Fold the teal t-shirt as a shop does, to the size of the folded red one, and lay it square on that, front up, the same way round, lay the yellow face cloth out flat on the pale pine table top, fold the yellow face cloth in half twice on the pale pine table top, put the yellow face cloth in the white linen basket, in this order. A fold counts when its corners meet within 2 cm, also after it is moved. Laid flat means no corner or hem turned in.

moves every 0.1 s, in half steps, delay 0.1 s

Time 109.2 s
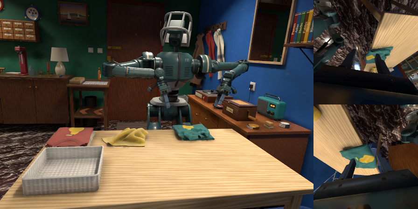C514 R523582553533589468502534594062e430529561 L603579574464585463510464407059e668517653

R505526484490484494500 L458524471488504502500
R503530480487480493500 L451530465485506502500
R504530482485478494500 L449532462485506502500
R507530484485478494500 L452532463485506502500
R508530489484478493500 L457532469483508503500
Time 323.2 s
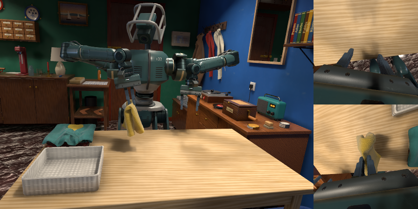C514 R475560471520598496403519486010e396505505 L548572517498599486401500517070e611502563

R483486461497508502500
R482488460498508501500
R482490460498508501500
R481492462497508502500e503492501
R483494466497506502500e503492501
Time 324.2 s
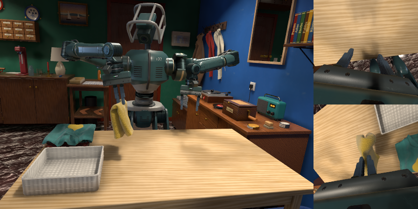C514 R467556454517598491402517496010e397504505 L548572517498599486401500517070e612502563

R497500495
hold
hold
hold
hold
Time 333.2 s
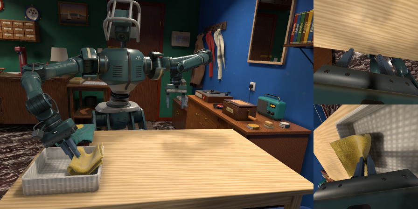C514 R433597414549587502414549484009e367531475 L530572524502599486401500488070e577502587

R482512496498500513500
R482510496496500514500
R483510498496500514500
R481510499498500513500
R480510497498500513500
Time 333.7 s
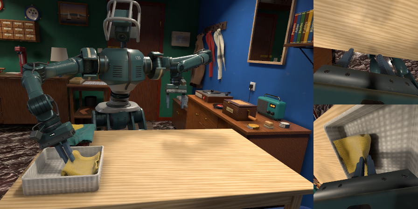C514 R428600414539592500409538483009e367530475 L530572524502599486401500488070e577502587

R481508495498500513500
R482508496498500513500
R482510496499500514500
R482510496499500514500
R482508496498500513500
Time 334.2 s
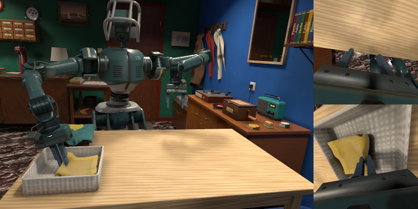C514 R424603413529596498406528483009e368529474 L530572524502599486401500488070e577502587

R480508497497502511500
R483506498497502511500
R487506498499500510500
R490504499499500507500
R490504499498500505500
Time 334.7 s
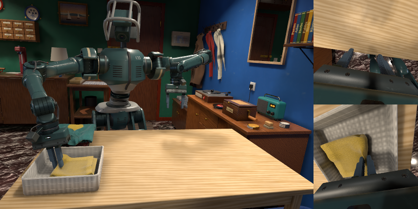C514 R419605412518598496403517482009e369528474 L530572524502599486401500488070e577502587

R492504498498500505500
R495502498
hold
R498502501501500502500
hold
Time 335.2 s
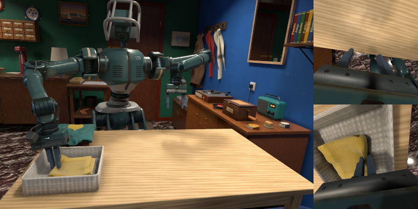C514 R418605412515599496403514482009e369528474 L530572524502599486401500488070e577502587

hold
R497498499500500500511
R495496498500500500524
R495496498
R495496498500500500533
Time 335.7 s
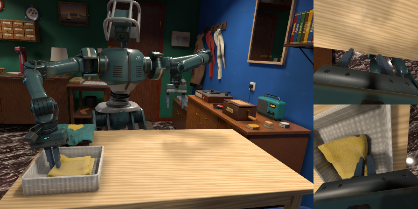C514 R417605412515599496403514482009e369528474 L530572524502599486401500488070e577502587

R495496498
R495496498
hold
hold
R500498500
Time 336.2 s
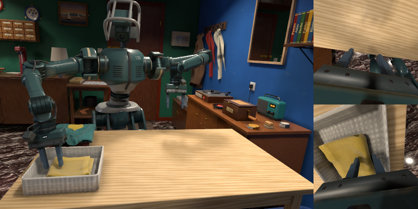C514 R416604411515599496403514482042e368528474 L530572524502599486401500488070e577502587

R500492500498500501500
R500484500499500503500
R501478502
R503474501499500503500
R500468500497500504500
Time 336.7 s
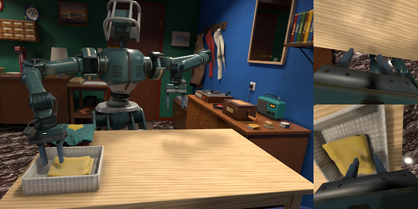C514 R416600411514599495402513482042e368526474 L530572524502599486401500488070e577502587

R500470500500500504500
R504472503500500504500
R514476504500500504500
R524478505500500504500
R533480507500498504500e522484490 Le501500502
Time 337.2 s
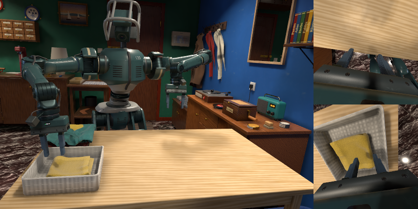C514 R419592412509599495402508482042e368522473 L530572524502599486401500488070e577502587

R539484508500498504500
R536490507500500504500
R534496508500500504500
R533498507502500503500
R533500507502500503500
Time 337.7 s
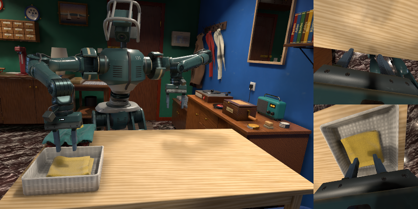C514 R428589414506600495402505481042e374520471 L530572524502599486401500488070e577502587

R533500507499500503500
R534502508499500503500
R536500507
R533502507499500503500
R533502507
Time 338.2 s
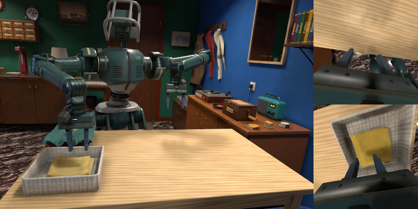C514 R437589416503600495402502482042e381520469 L530572524502599486401500488070e577502587

R533502507499500503500
R528502505
R524502505
R515502503
R510500501500500500500
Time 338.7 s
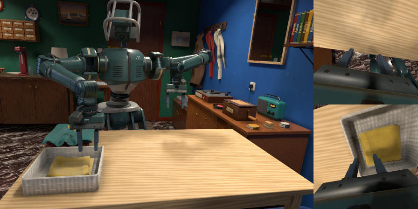C514 R445590418501600495402500482042e387520468 L530572524502599486401500488070e577502587

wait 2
R500500500
hold
R501500502500500500497
R500500504
R500500509502500499489
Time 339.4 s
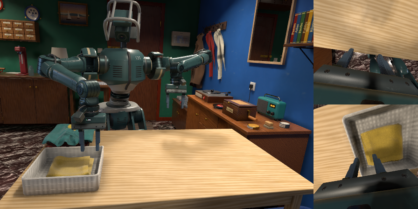C514 R446590418501600495402500482039e388520468 L530572524502599486401500488070e577502587

R503500517
R502500524503500496487
R504502528504500495500
R504502528506500494488
R503504526506500494500
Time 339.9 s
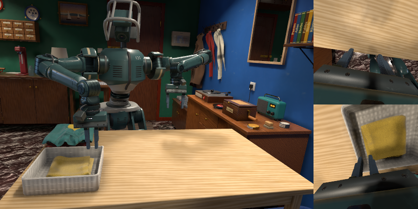C514 R446590424505600498402504482008e384520469 L530572524502599486401500488070e577502587

R503504526504500495492
R502504524504500495500
R500508521
R499514519502500499500
R499518514
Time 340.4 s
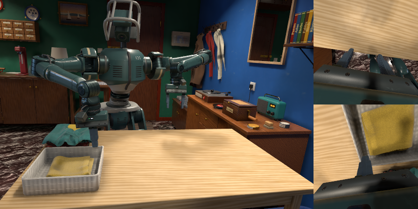C514 R447592431508600501402508482000e380521469 L530572524502599486401500488070e577502587

R500516509
R500512504
Re500494500
hold
hold
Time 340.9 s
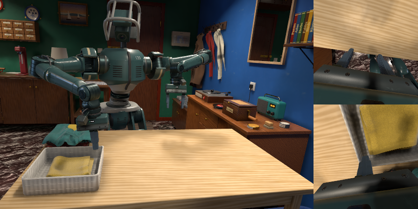C514 R447595432508600501402508482000e380522470 L530572524502599486401500488070e577502587

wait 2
R500502500
R500506500
R500508500
R500510500
R500512500
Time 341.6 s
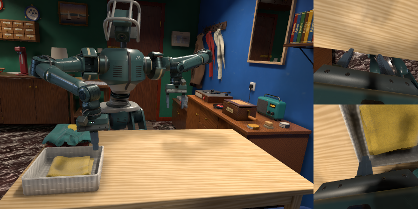C514 R447596432508600501402508482000e380522469 L530572524502599486401500488070e577502587

R500512500
R500510500
R503510501
R503512501502500499500
R500512500
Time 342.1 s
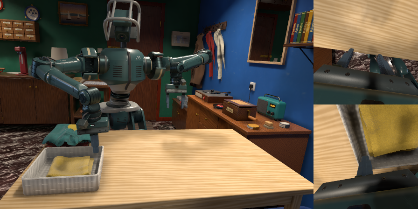C514 R447599432508600501402508482000e381523469 L530572524502599486401500488070e577502587

R500512500
R502510499
R502510499
R500512500
R501512502
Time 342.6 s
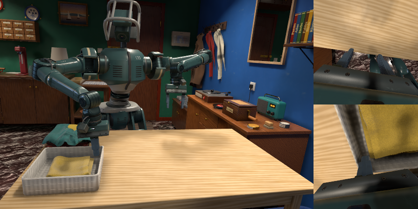C514 R447602432508600502402509482000e382525469 L530572524502599486401500488070e577502587

R501512502
R500510500
R500510500
R502512499
R502512499
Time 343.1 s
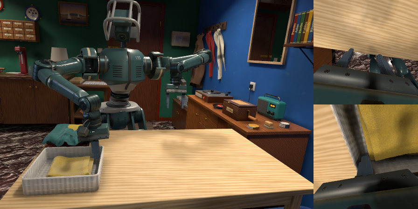C514 R447605432508600502402509482000e382526469 L530572524502599486401500488070e577502587

R500510500
R500506500
R500504500
hold
hold
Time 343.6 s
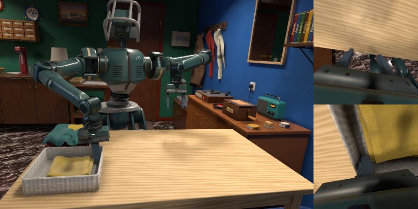C514 R447607432508600502402509482000e383528469 L530572524502599486401500488070e577502587

R498500501
R496498500
R495498498
R492500498
R492500498499500498500
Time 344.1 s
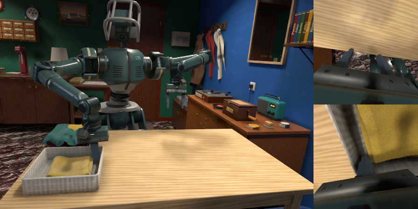C514 R447607432508600502402509482000e382527469 L530572524502599486401500488070e577502587

R492500498
R493500499
R491500500
R493500499
R495500498
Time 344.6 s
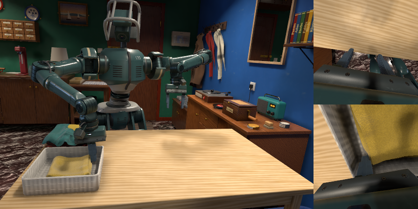C514 R444607432509600502402509482000e380527470 L530572524502599486401500488070e577502587

hold
hold
hold
R503500501
R507500501
R513498502
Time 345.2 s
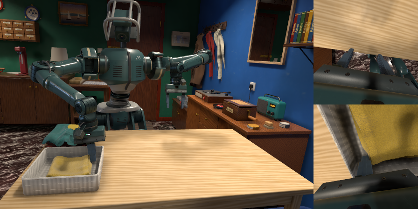C514 R444607432509600502402509482000e380527470 L530572524502599486401500488070e577502587

R515498503
R513496502
R507494501
R503486501
R500480500
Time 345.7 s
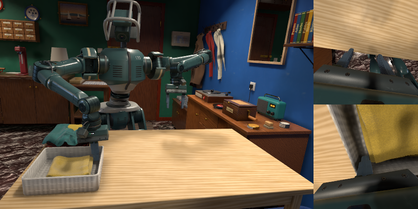C514 R447605432509600501402509482000e381527469 L530572524502599486401500488070e577502587

R497476499
R496476500
R495478498499500503500
R492480498498500505500
R487482498499500507500
